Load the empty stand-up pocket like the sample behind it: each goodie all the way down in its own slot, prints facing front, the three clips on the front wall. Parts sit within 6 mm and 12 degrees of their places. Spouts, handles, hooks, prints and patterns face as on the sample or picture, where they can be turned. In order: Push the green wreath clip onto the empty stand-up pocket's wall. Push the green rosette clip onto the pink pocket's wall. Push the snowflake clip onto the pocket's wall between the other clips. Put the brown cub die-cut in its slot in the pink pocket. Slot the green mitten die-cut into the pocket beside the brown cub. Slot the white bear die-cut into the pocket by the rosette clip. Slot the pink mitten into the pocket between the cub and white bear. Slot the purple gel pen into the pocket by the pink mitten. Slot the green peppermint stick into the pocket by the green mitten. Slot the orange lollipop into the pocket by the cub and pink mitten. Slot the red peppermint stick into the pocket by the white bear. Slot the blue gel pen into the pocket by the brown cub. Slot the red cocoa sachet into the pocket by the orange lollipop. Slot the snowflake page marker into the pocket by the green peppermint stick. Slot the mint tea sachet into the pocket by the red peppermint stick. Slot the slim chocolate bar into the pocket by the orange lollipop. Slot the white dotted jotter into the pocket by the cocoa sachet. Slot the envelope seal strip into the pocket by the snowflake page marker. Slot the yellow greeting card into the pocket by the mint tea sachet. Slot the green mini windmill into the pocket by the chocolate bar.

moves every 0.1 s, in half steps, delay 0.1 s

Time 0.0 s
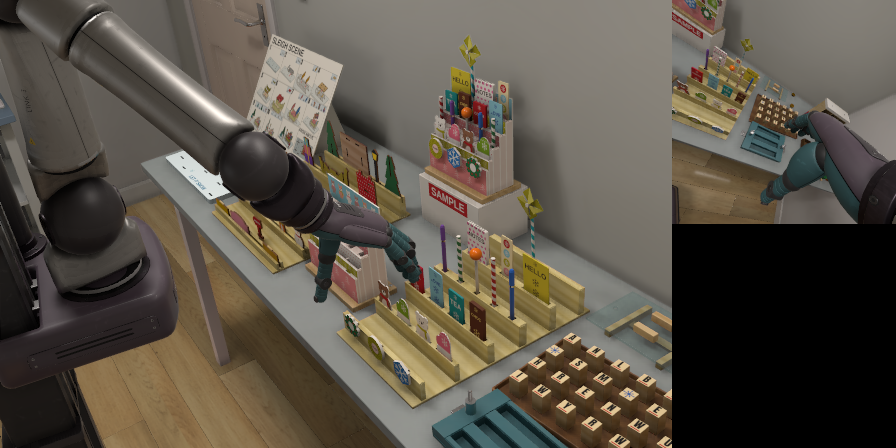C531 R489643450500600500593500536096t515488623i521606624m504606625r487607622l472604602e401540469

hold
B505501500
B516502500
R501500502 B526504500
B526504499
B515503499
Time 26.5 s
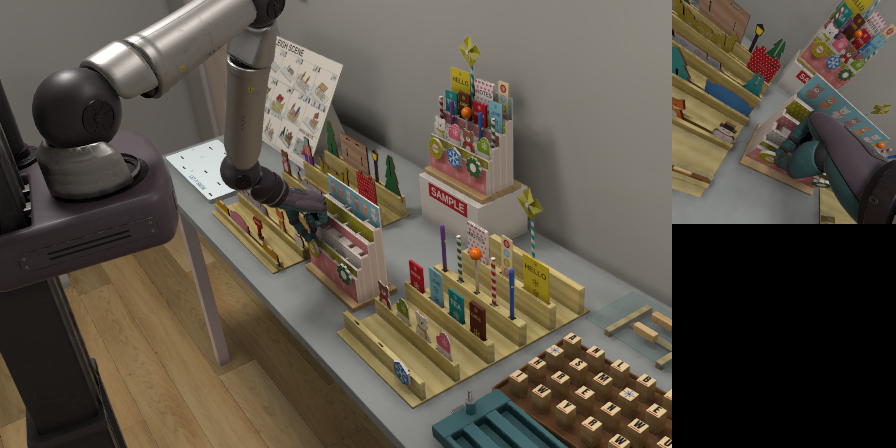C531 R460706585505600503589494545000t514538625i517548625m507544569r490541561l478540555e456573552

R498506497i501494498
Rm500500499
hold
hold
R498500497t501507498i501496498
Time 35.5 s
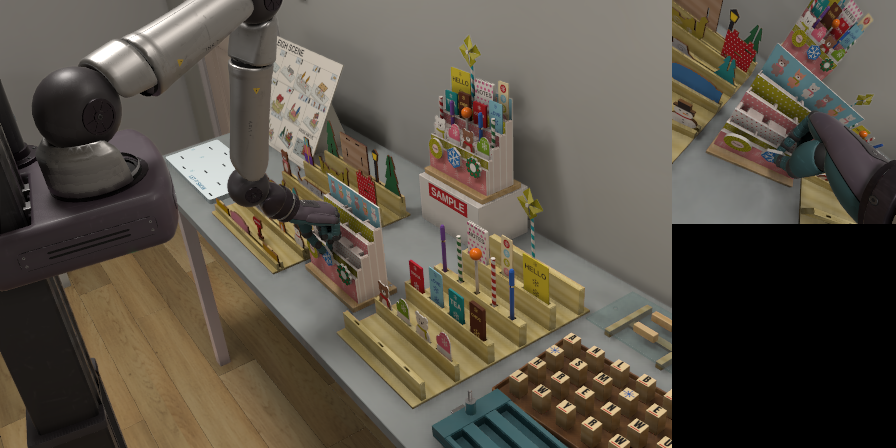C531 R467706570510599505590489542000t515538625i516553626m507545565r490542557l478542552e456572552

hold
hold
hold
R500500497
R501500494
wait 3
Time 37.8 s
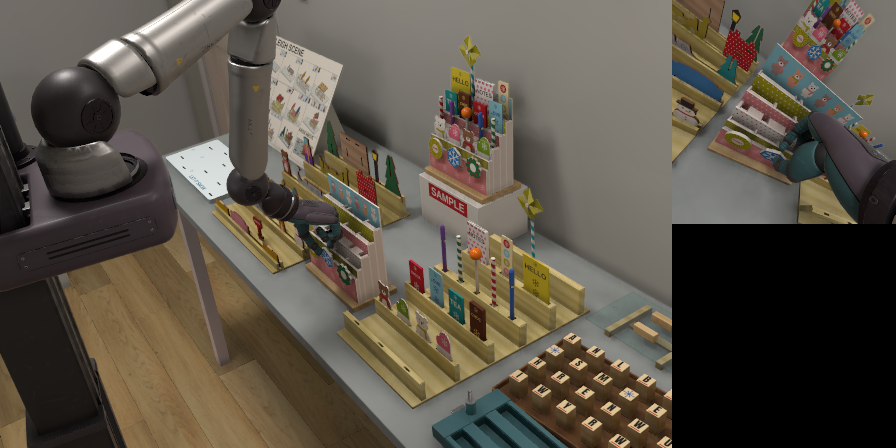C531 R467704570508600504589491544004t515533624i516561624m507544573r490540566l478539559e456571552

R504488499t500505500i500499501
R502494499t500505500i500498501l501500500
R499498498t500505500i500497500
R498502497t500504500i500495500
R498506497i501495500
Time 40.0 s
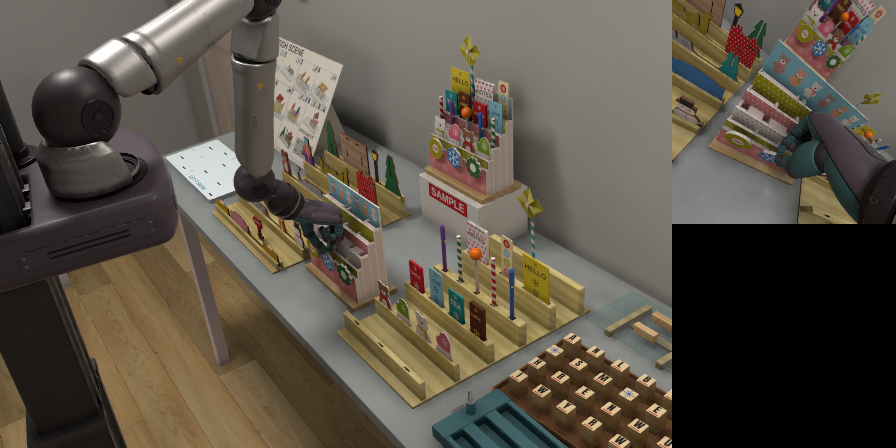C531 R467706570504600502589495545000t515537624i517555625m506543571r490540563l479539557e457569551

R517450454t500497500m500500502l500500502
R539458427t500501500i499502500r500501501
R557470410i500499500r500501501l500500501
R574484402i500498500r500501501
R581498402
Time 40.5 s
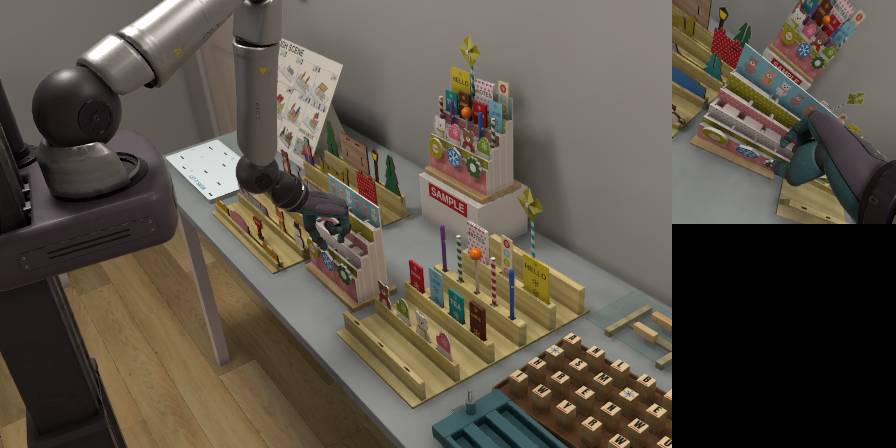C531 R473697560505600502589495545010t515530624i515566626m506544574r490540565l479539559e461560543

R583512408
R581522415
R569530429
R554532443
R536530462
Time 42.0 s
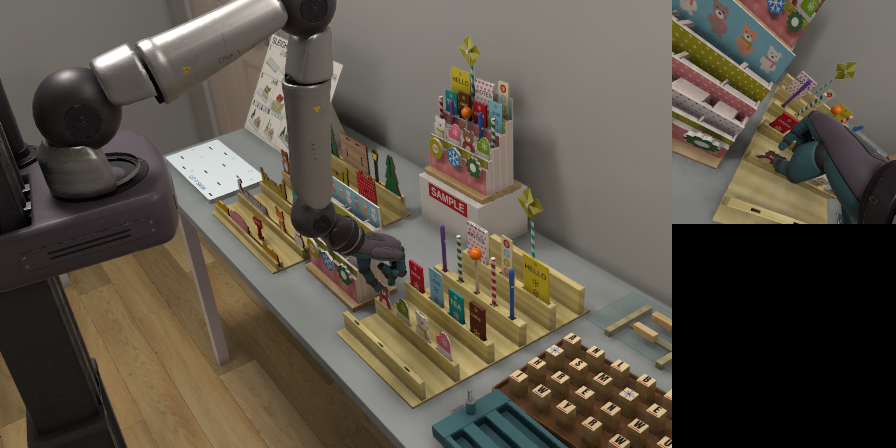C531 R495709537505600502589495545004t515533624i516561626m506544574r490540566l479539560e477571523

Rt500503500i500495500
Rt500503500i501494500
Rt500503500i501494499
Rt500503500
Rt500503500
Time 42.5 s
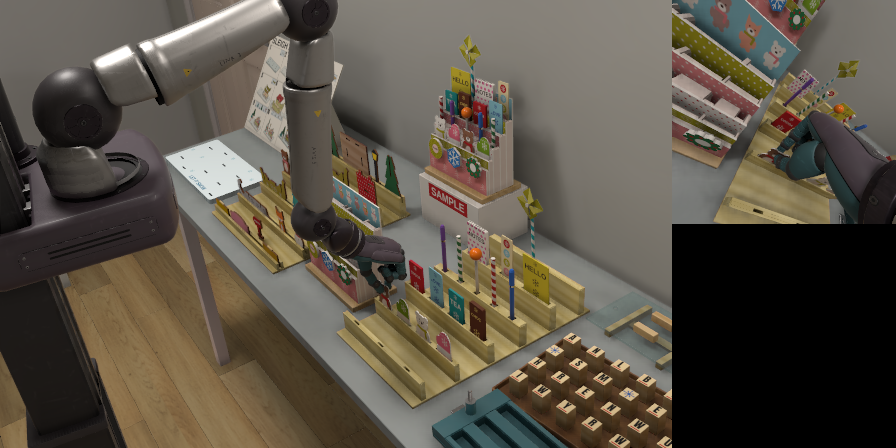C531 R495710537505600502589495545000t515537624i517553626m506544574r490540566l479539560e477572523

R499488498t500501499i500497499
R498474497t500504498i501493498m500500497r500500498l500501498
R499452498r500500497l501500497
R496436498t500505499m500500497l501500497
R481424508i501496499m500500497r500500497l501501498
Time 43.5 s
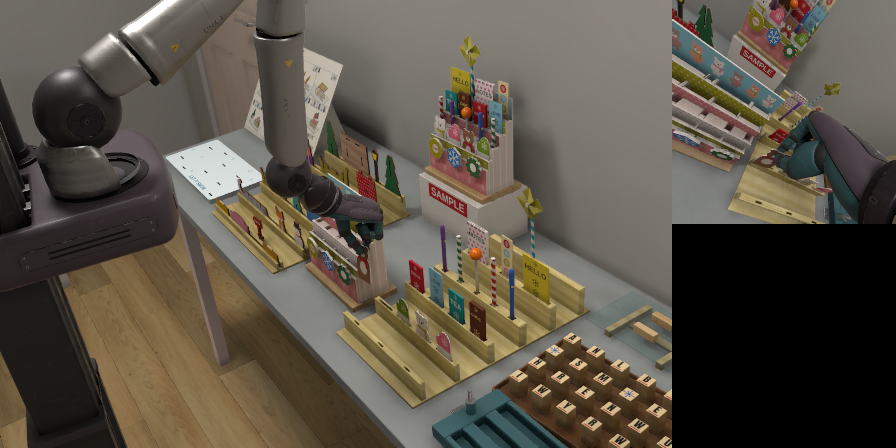C531 R486689544505600502589495544000t515539624i517551625m506544568r490540560l479540554e469553526

R446450587
R454462591
R464480584
R472496572
R484510548
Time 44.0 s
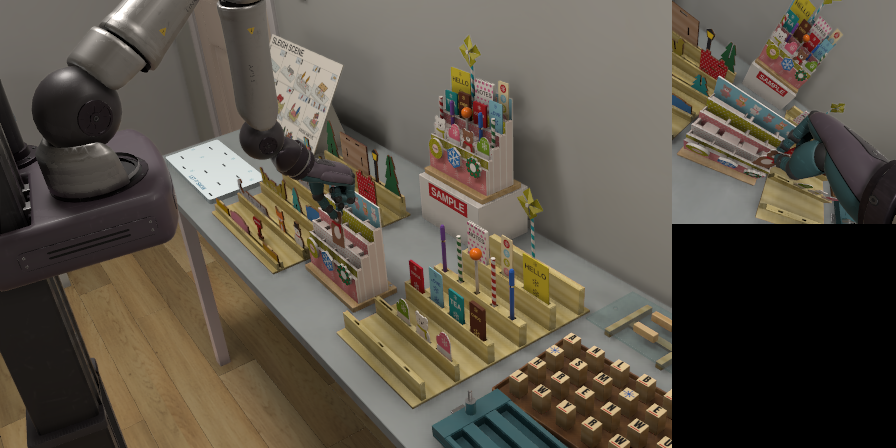C531 R476680562505600502589495545000t515538624i518551626m506544567r490541559l479541553e454543538

R491514527
R496512511
hold
hold
hold
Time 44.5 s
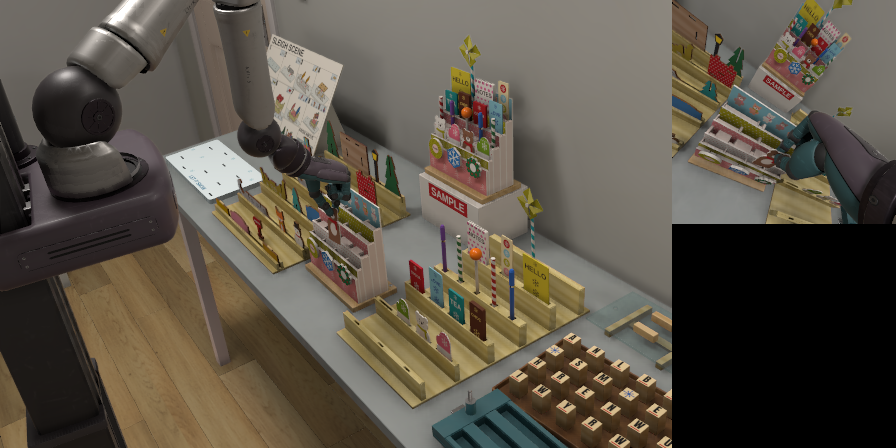C531 R474683568505600502589495544000t515538624i518551626m506544567r490541559l479541553e451545543

R498504494507512492500
R499512493510524487500
R501524494510524487500
R504532499
R507534502
R508532501
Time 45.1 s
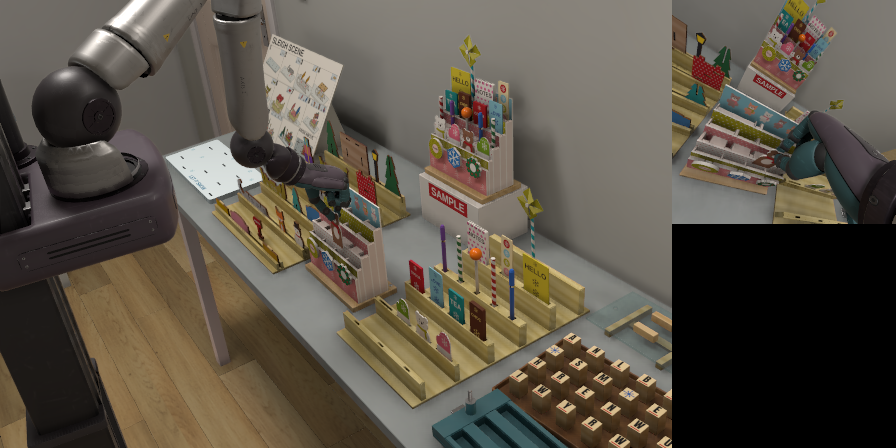C531 R475686567511599506593487534000t515538624i518551626m506544567r490541559l479541553e451551547

R506530501
R502528499
R499520498
hold
Rt502506499i500494498
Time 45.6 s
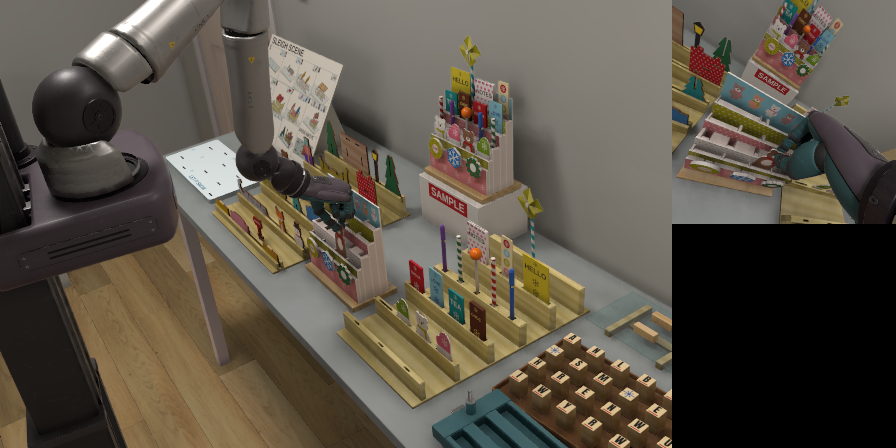C531 R476693568511599506593487533000t515538624i518551626m506544567r490541559l479541553e453558549

hold
hold
hold
R495518494504500495500
R491534492505500491500
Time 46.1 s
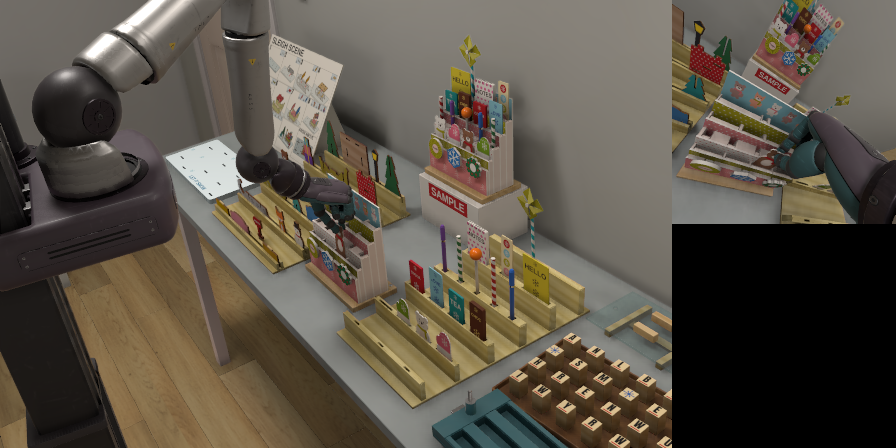C531 R476693568511599506593487533000t516538624i517551625m506544567r490541559l479541553e453558550

R489542493506500488500
R495532496
R498518497
R499506496502500499500
hold
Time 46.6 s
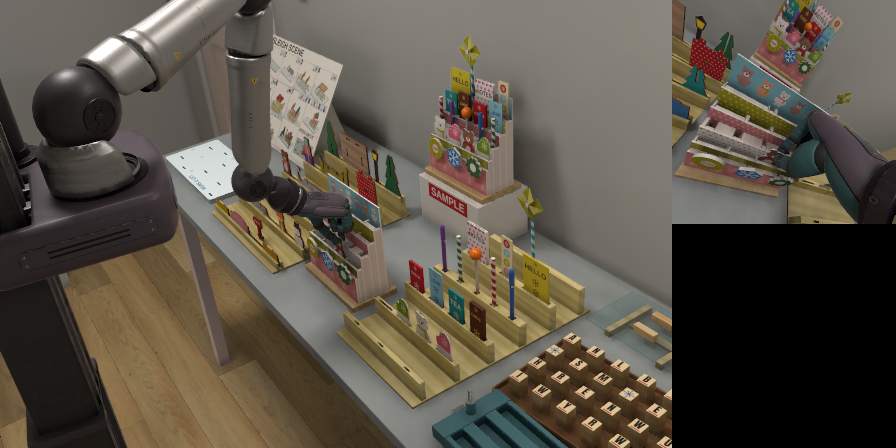C531 R475699568517598509592481533000t516538624i517551625m506544567r490541559l479541553e454568553

hold
hold
Rt501503499i501497499
R496500495t501500500i500501500
R496498495t500498500i500502500
R496494495t500496500i499505501
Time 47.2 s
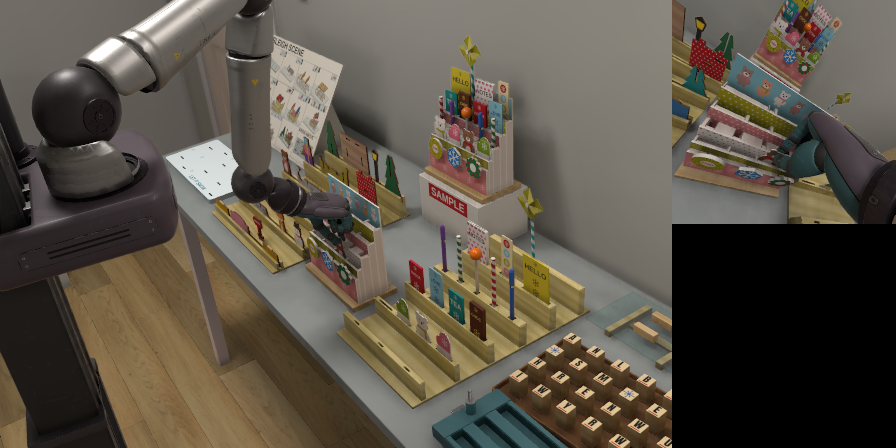C531 R475699568517598509592480533000t516537625i517551625m506544567r490541559l479541553e454568553

R496484495t500492499i498513500m500500502r500500502l500500501
R495472491t500502500i499506501m500500503l500499502
R502462476t500496500i499510499m500500504r500498503l500499504
R513462455497498502500t499499500i499505499m500500502r500498503l500499504
R532470427496494505500m500500502r500499503l501499503
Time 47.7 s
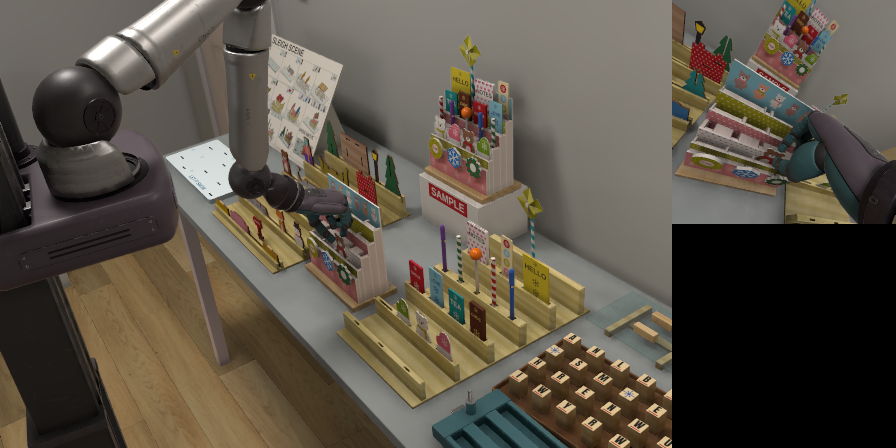C531 R474696566517598509592481533003t516533625i516558626m507544570r491541561l478540555e454564552

R550482408495492506500m500500502l501499502
R563494398496492508500r500500502
R568504395496492508500m500500502l500500501
R570514398496492508500r500501501
R571520399496492508500m500500502r499501501
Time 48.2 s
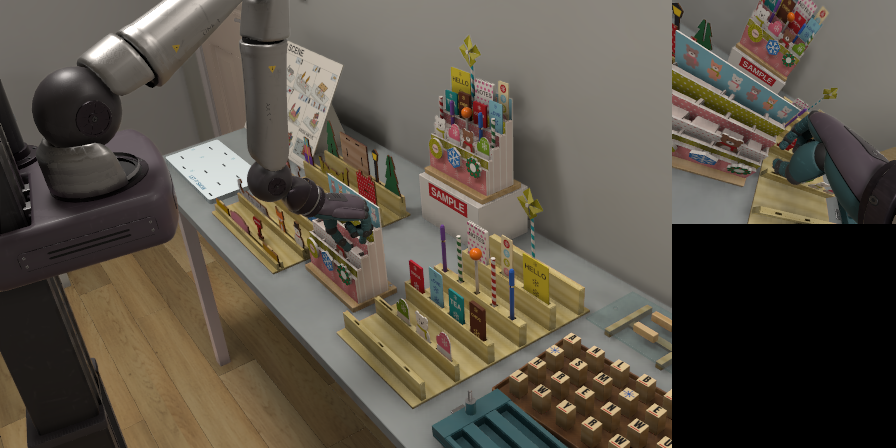C531 R484693549512599507591486538007t515531624i515563625m507544573r491539565l479539559e463559539

R569530403495492506500
R566534409495494506500
R556538422495494506500
R543536439496496505500
R529532460498496504500
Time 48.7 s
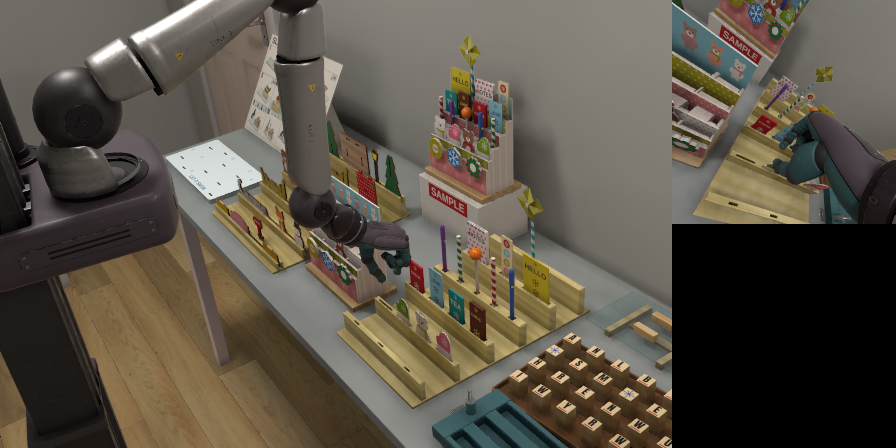C531 R499699529507600504590492543007t515531624i515563625m507544575r490540566l479539559e475563522

R516526478
R505516491
hold
hold
hold
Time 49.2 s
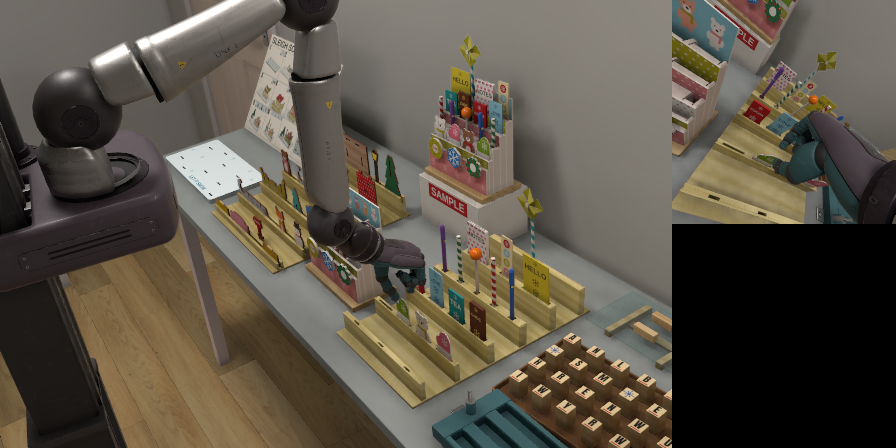C531 R503704524505600503589494545007t515531624i515563625m507544575r490540566l479539559e478567517

R499514498498500501500
R497528500t500505500i500496500
R497534500
R497526500t500505500
Rt500504500i500496500
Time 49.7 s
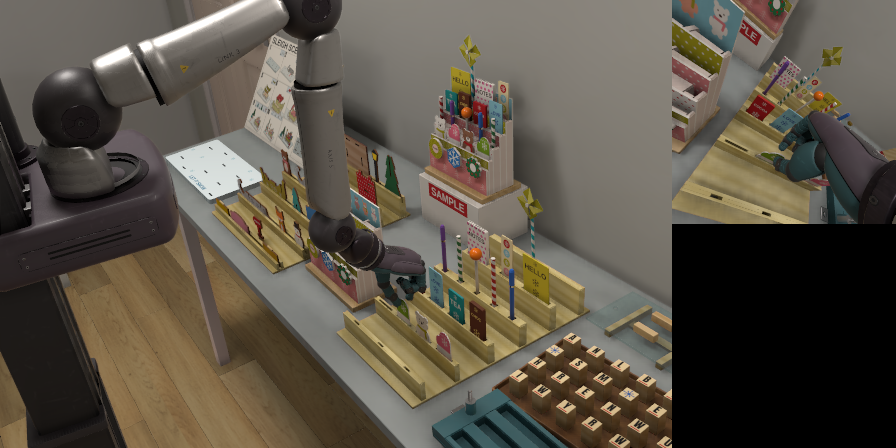C531 R503708524504600502589495545002t515535624i516560625m507544575r490540566l479539559e479571518

Rt500504500i500496500
Rt500504500i500496500
Rt500504500i500496500
Rt500504500i500496500
R499498498t500501500i500496500
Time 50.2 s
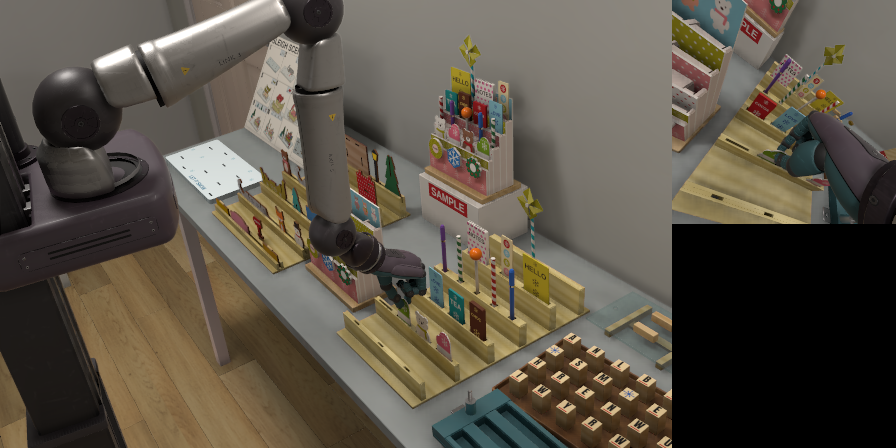C531 R503709524504600502589495545000t515540625i516555626m507544575r490540566l479539559e479572518

R499488498t501505498i501496498m500500499r500500499l500500499
R499474498t501506497i501495497m500500497r500500497l500500497
R499454498t501509498i501493498
R496438501499500498500m500500497r500500497
R485426519t500507499i501492498m500500497r500500497l501501498
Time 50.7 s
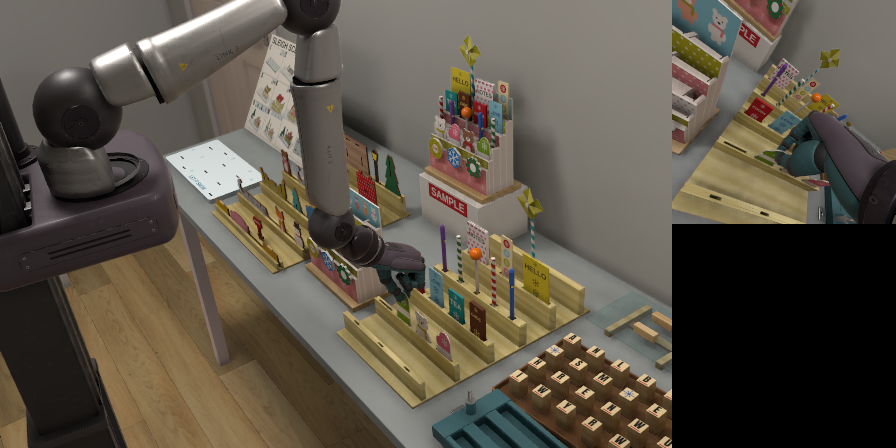C531 R503705524504600502589495545000t515541624i516554626m507544572r490540563l478539557e478569518

R471424540500500497500m500500497l501501498
R458426563503500498500
R448430576t501507497m500500497r500501499l500501498
R442434583502500499500
R439440585
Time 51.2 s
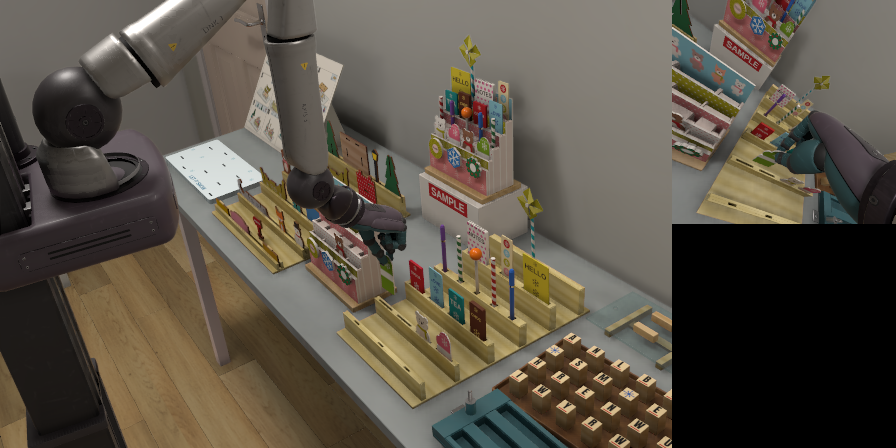C531 R496689535506600503589493545000t515541625i516554626m507544567r490540560l479541554e470554524

R441448587r500501499
R442458585498500501500
R448474576
R454492561498500504500
R469506542
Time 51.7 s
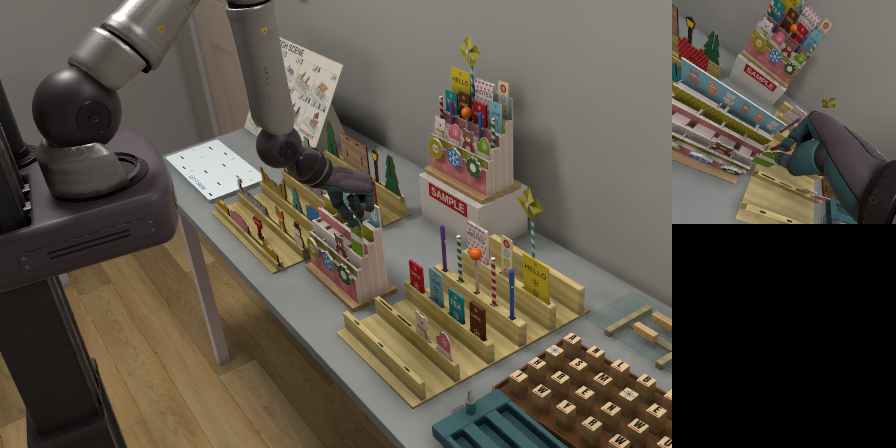C531 R484680553506600502589494544000t515541624i516554626m507544567r490541559l478541553e455543537

R483514523
hold
R496506501
hold
hold
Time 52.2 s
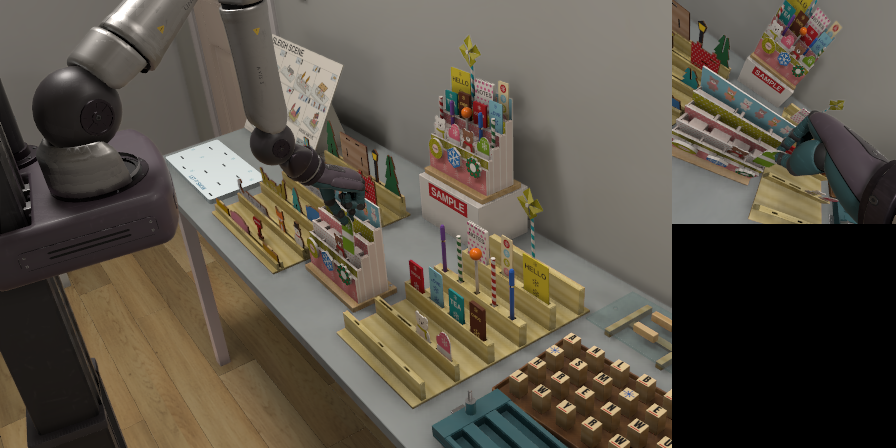C531 R481682557504600502589495545000t515541624i516554626m507544567r490541559l478541553e452544542

R496504495506506495500
R495512491513512490500
R497524492513510490500
R502532496508506494500
R506534501
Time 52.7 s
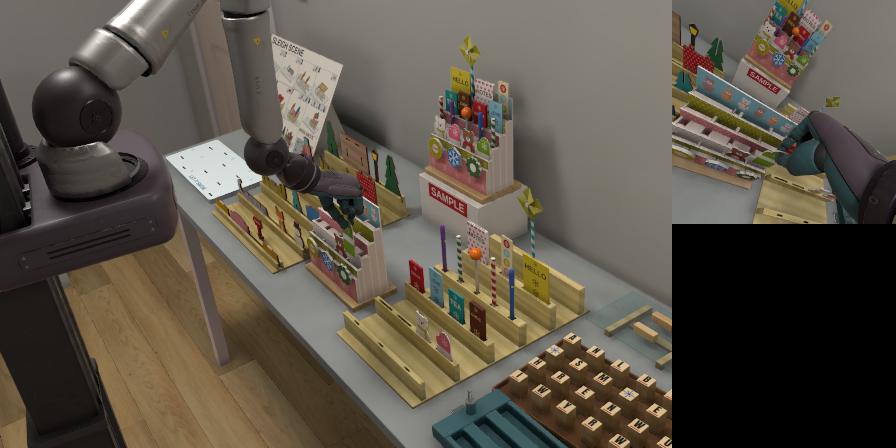C531 R480685557509599507591489540000t515541624i516554626m507544567r490541559l478541553e454548543

R507532502
R504530502
R502528499
R499520498
hold
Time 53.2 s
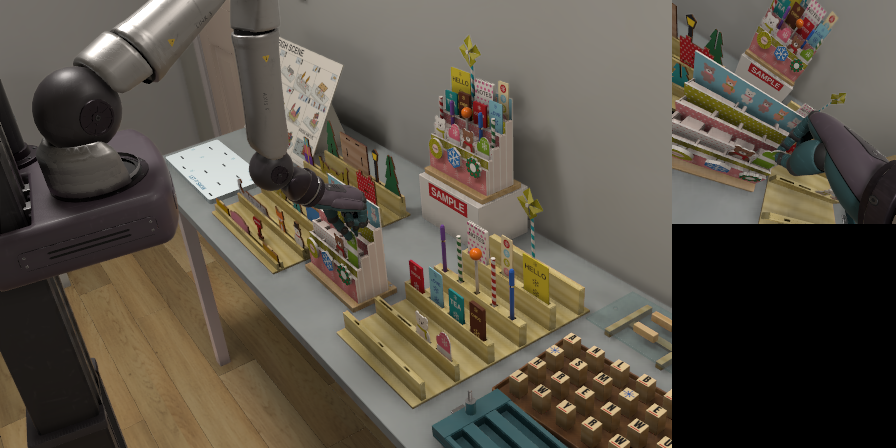C531 R482692557509599508591488539000t515541624i516554626m507544567r490541559l478541553e457556545

hold
hold
R495516496504500495500
R492534493505500491500
R491540492507500489500
R494532495505500491500
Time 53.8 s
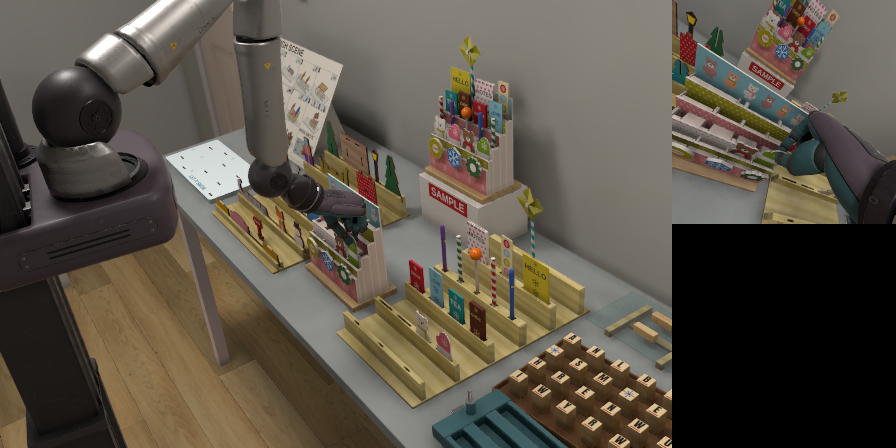C531 R481695557511599509591486539000t515541624i516554626m507544567r490541559l478541553e458561546

R496518495
hold
hold
hold
Rt501503499i501496499
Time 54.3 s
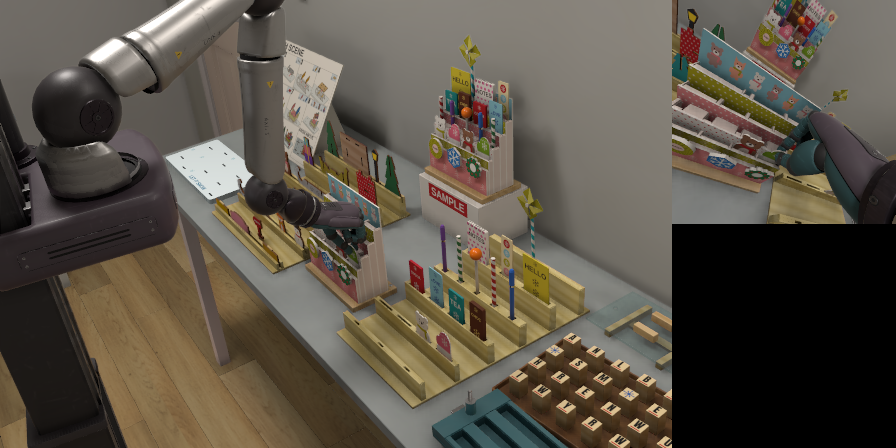C531 R481699557515598511590481539000t515541624i516554626m507544567r490541559l478541553e459568548

R498500497t500499500i500499500
R498496497t500498500i500502500
R495492496t500496500i500504500
R495482496t500491500i498511500m500500502r500500502l500500501
R495472491t500500499i499503500m500500503l500499502
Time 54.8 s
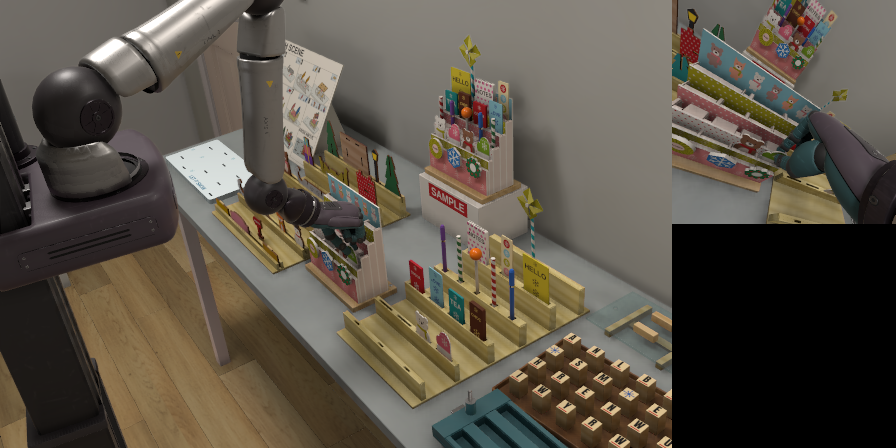C531 R480699557515598511590482539000t515538625i517554626m507544567r490541559l478541553e459567548

R503464475498500504500t500494500i499507499m500500505r500498503l501498503
R516462452495498506500i500503499m500499504r500498503l501499503
R538470425495498509500t500496500m500499503r500499503l501499503
R554482403493498511500m499500502l500500502
R568496392493498511500m499500502r500500502l500500502
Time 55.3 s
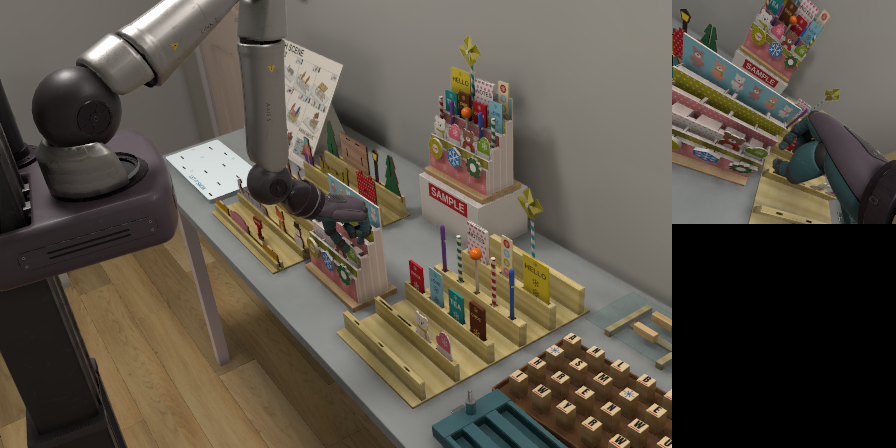C531 R484692549512599509591486540007t515531624i515562626m507543572r490540564l479539558e460559543

R572504391492496509500r500500502
R574514392493496508500m500500501
R573522395495496506500r500501501
R573532398495496504500
R571538405
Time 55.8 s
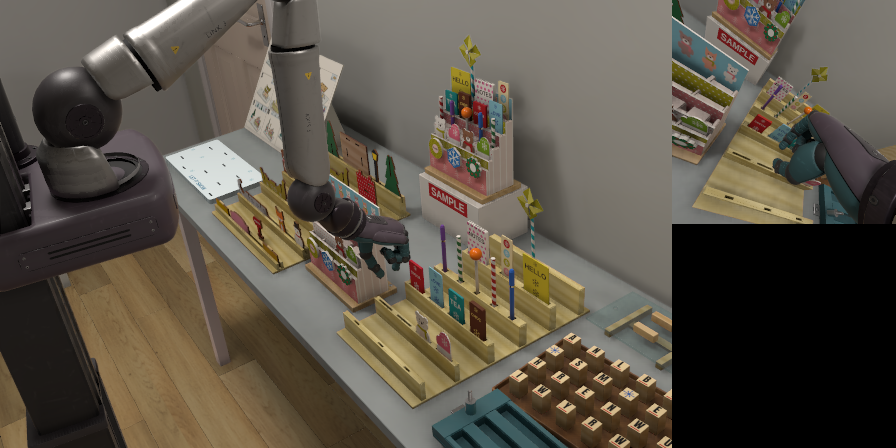C531 R499695526505600504590494543007t515531624i516563626m506543574r490540566l479539559e472558525

R559540419497498500500
R544540436498498501500e529542452
R528532458
R516526475
R506516488
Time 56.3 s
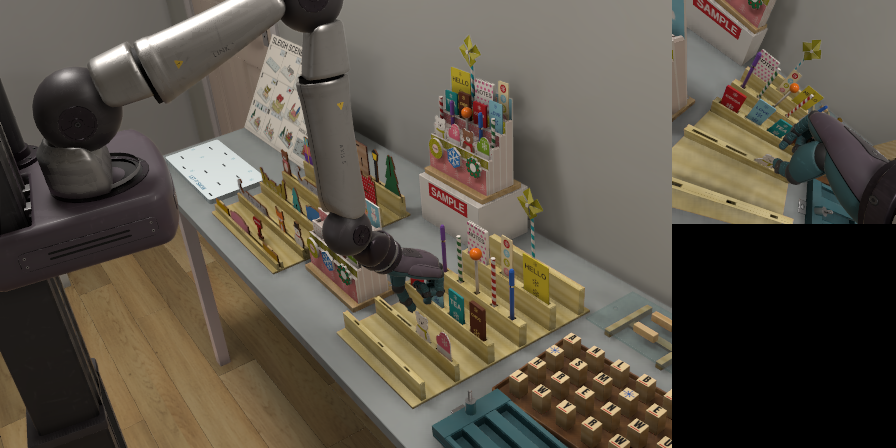C531 R510703512504600503589495544007t515531624i516563626m506543574r490540566l479539559e480566512

hold
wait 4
R498498501
hold
hold
R497514500
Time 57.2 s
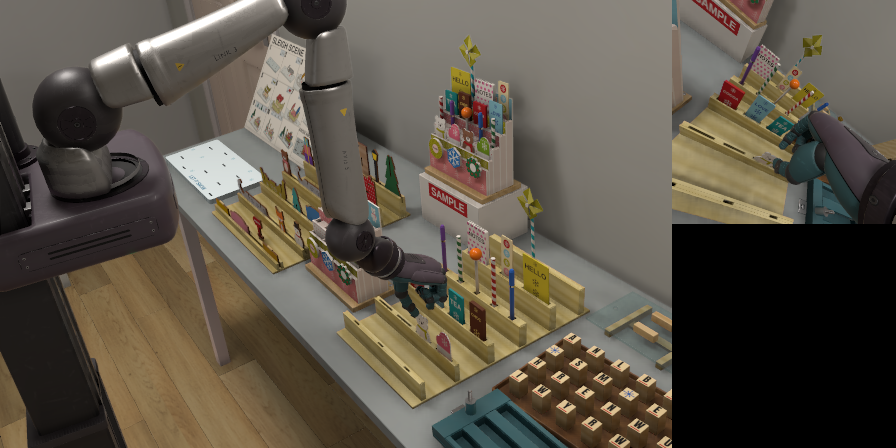C531 R510704511504600503589495544007t515531624i516563626m506543574r490540566l479539559e480568511

R497528500500500497500t500504500i500494500
R497534500
R500526500t500504500i500493499
R499514498500500500500t500504500i501493499
Rt500504500
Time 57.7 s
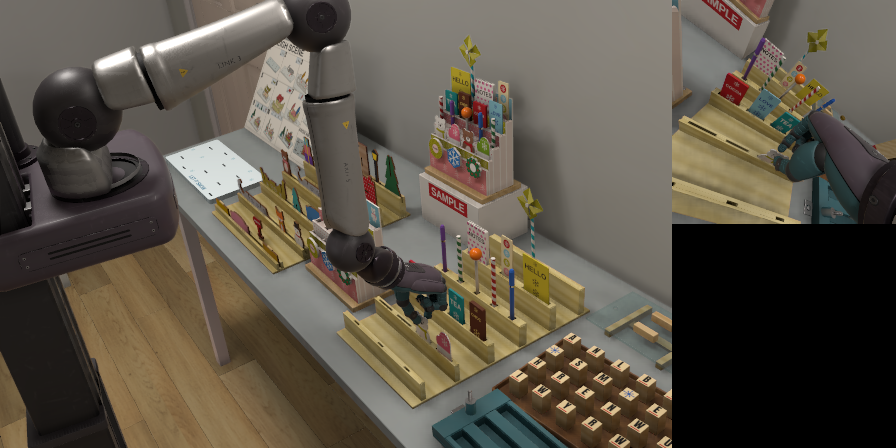C531 R510709511505600503589494544000t515535624i516556625m506543574r490540566l479539559e481573511

Rt500504500i500496500
R499496498t500504500
R499486498t500502499i500498499
R497474500t501504498i501495497m500500497r500500497l500500498
R497454500i501495498
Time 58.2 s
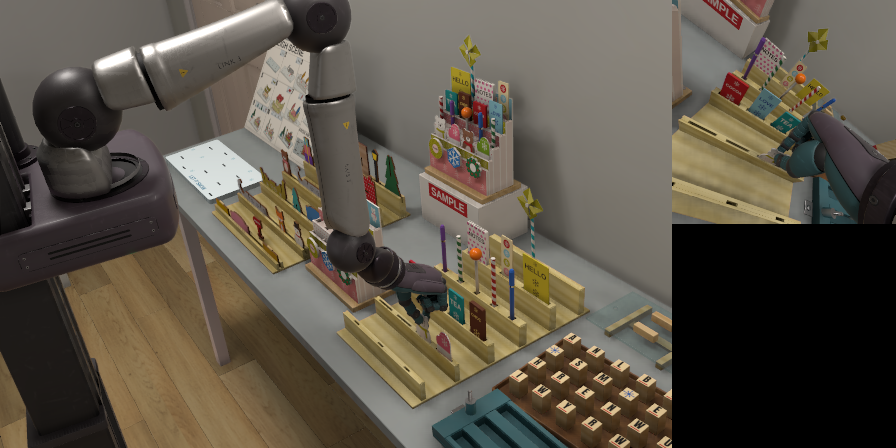C531 R510709511505600503589494545000t515538624i516553625m506543574r490540566l479539559e481573511

R495438504t501506499i501494499m500500497r500500497l501500497
R478430524502500499500m500500497r500500497
R460432549i501494498m500500497r500500497l500500498
R436438575502500496500m500500497l500500498
R426446588502500496500
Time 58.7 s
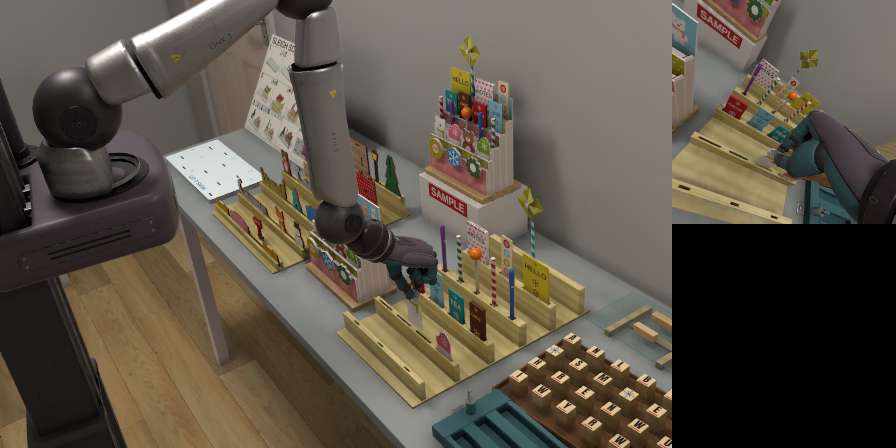C531 R506696516506600503589493544000t515539625i517551626m506543569r490540561l479540555e478562513

R421452594502500496500m500501498r500501498l500501499
R421456597e438460586
R421458597502500496500
R420460600
R422464601
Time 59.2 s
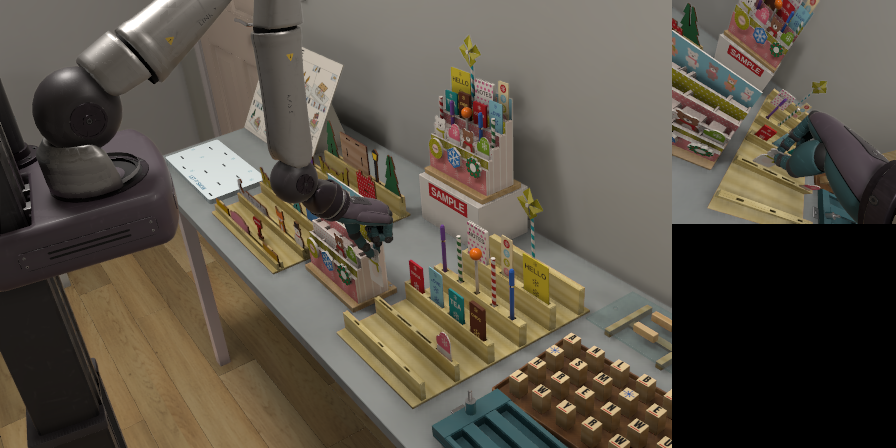C531 R490686537509600505589490544000t515539625i517552625m506544567r490541559l478540554e466552530

R424466604
R425470606
R429472608500498503500
R435476611
R439482613498500504500
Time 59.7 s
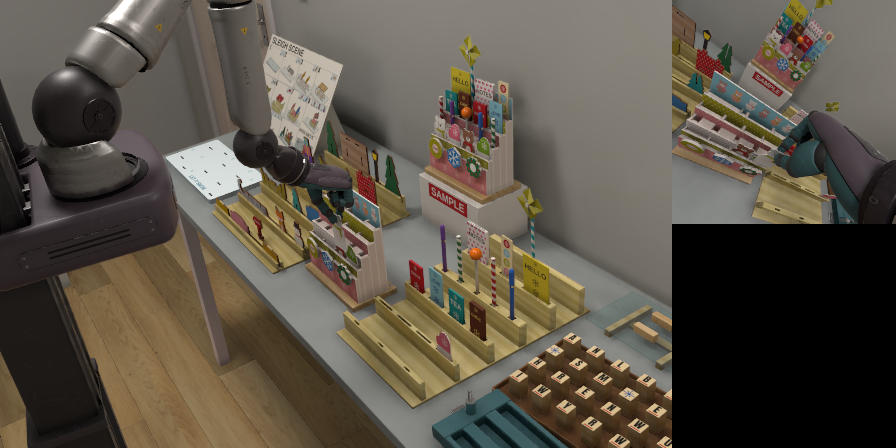C531 R475680559509600504589490544000t515539625i517552625m506544567r490541559l478540554e448544545

R443490615498500504500
R447498612498500504500
R460506599
R470514579500500503500
R482520552
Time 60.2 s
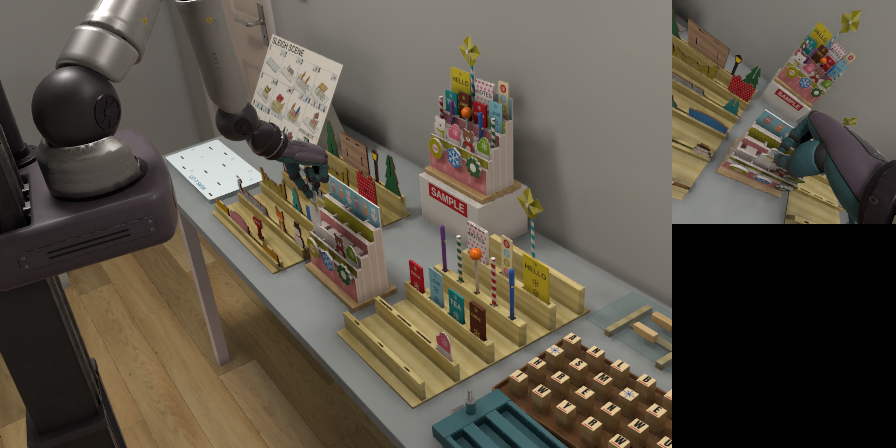C531 R464679583506600503589493545000t515539625i517552625m506544567r490541559l478540554e430542555

R489522529
R496516511
R498508501500500500500
hold
hold
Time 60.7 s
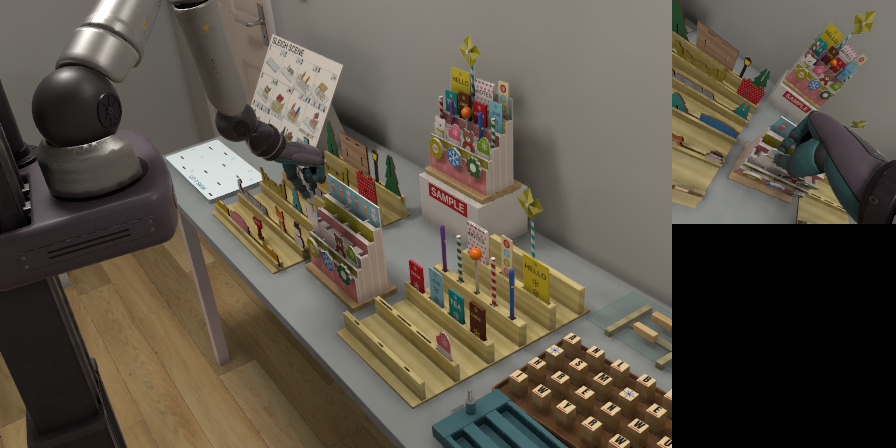C531 R462683588505600503589494545000t515539625i517552625m506544567r490541559l478540554e427546560

hold
hold
hold
R499496496
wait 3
R499506496502506496500
R501514494505510494500
R502526496
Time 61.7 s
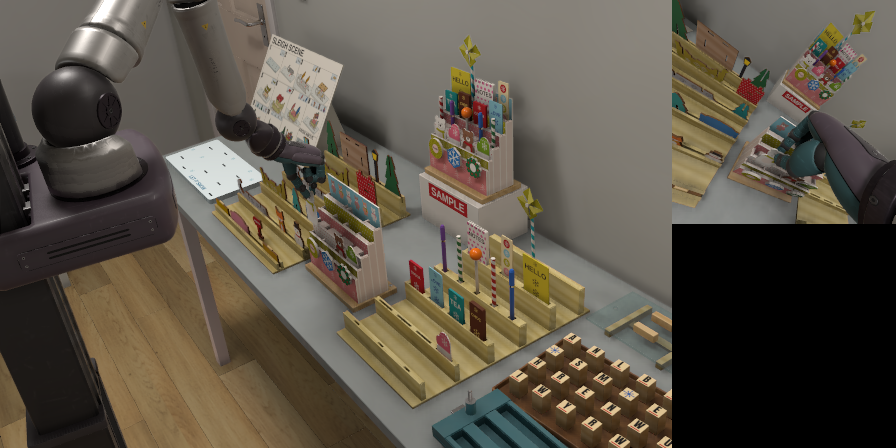C531 R462682588506600503590494544000t515539625i517552625m506544567r490541559l478540554e427546560

R504532499502506496500
R507534502
R508532504
R506530501
R502528499
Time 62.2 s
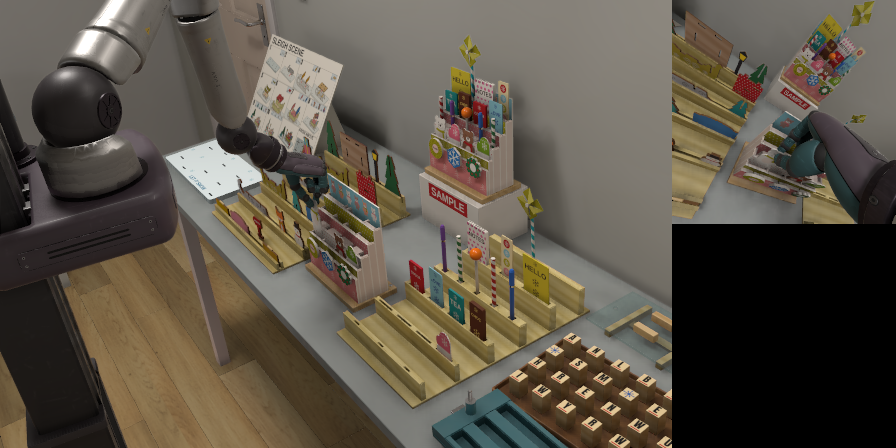C531 R463689589509600504591491540000t515539625i517552625m506544567r490541559l478540554e427553563

R499520496
hold
hold
hold
R495516496504500495500
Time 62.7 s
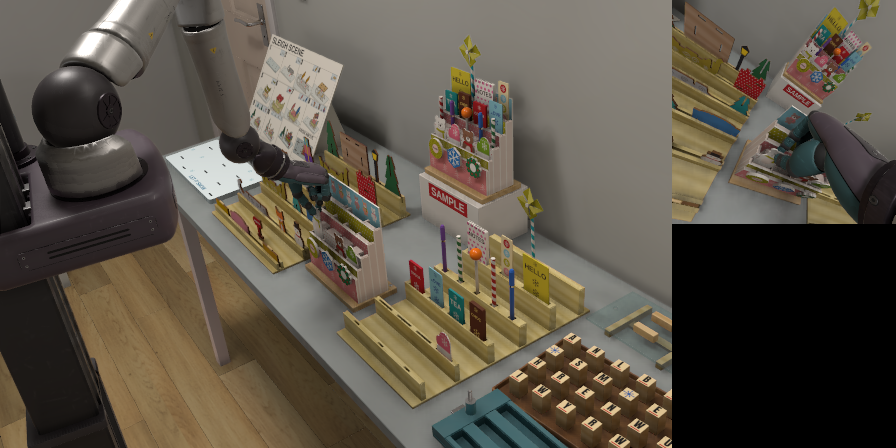C531 R464693589509600504591491540000t515539625i517552625m506544567r490541559l478540554e428557564

R492532493507500489500
R489540493507500489500
R494532495507500492500
R498518497
hold
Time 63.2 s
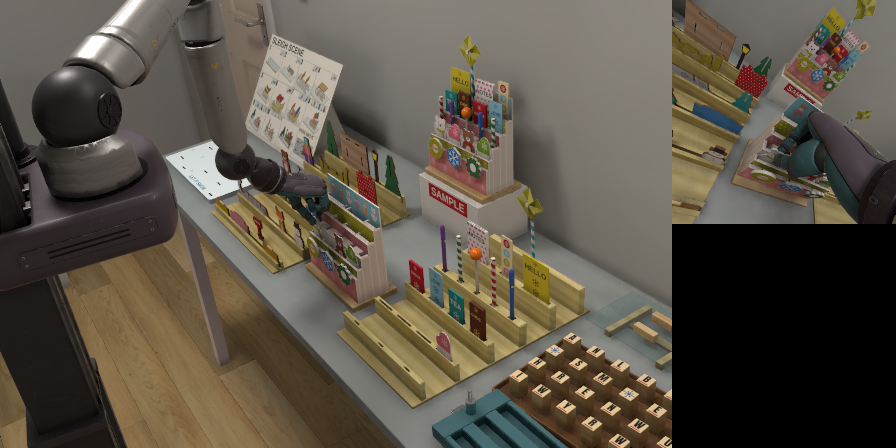C531 R463699588514599508591484540000t515539625i517552625m506544567r490541559l478540554e428564567

hold
hold
R498500497t500503499i500497499
R496500495t500499500i500499500
R496498495t500498500i500502500
R496494495t500496500i500504500
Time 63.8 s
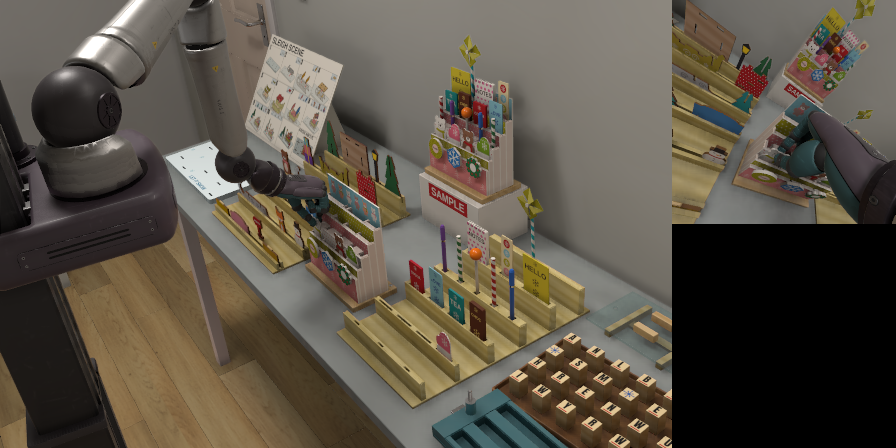C531 R463699588514599508590484539000t515539625i516552626m506544567r490541559l478540554e428565567

R495482494t500492500i499510500m500500502r500500502l500500501
R495470491t500498500i499505500m500499503r500499503l500500502
R505466471498500501500t500496500i499507500m500499505r500498503
R518466448498498504500m500499504r500499503l500500502
R538474415495498506500m500499503
